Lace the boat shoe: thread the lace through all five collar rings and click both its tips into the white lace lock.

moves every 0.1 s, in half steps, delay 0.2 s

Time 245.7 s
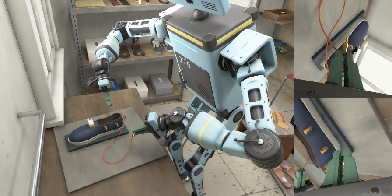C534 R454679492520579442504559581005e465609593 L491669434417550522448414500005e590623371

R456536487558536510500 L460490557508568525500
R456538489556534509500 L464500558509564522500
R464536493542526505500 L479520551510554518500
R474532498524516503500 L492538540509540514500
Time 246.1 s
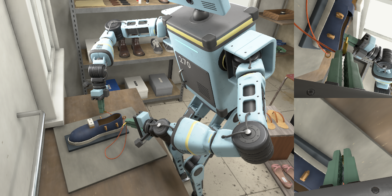C534 R444687489504598478526520594005e457604571 L482666446431534564471406519005e577616371

R484528503511506503500 L501540529507526508500
R489524506504502501500 L502532520504516505500
R493516504 L503518509
R496506501500500500510 L501508504500502500500
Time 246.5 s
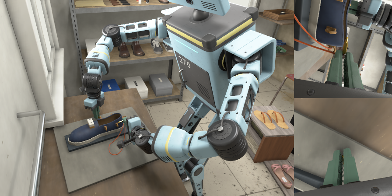C534 R438694489500600500539500592005e457606556 L479673455453523585488403520005e564622377

hold
R502502499 L500500500
hold
R502500499498500501511
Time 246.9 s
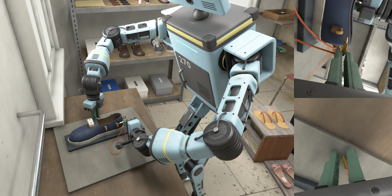C534 R437695489500600501539499592015e457607555 L479675456456523587489403520005e562624379

R502494499
R502488499
R515488493
R530492488
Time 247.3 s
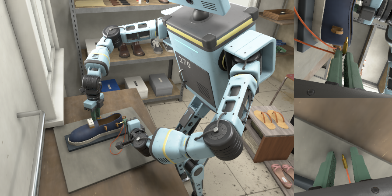C534 R437695489499600500539500592026e457607556 L479675456455523587489403520005e562624379

R532496487
R526498489
R515500495
R506500498
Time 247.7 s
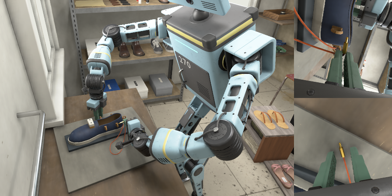C534 R442693487499600500539500592026e457606556 L479675456455523587489403520005e562624379

hold
hold
R499506498
R501510496499498498500
R501512496
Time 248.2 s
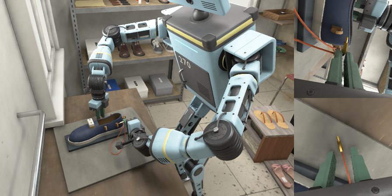C534 R444693486499600500539500592026e457606555 L479675456455523587489403520005e562624379

R499512498
hold
R501504502
R501504502500500500474
